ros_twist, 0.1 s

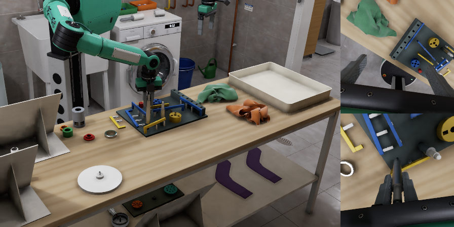R 565 -222 146, 0 -1 -100, 70 71 0, 19. L 652 149 416, 0 0 -100, 0 -100 0, 110. Base. Camera 1459 -1650 1017, -42 77 -48, 87 50 4

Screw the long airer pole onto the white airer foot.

right_twist: {linear: {x: 0.005, y: -0.005, z: 0.006}, angular: {x: 0.00, y: 0.00, z: 0.00}}
right_gripper: {position: 0.000}
left_twist: {linear: {x: 0.000, y: 0.000, z: 0.000}, angular: {x: 0.00, y: 0.00, z: 0.00}}
left_gripper: {position: 0.110}
cmd_vel: {linear: {x: 0.000, y: 0.000}, angular: {z: 0.00}}
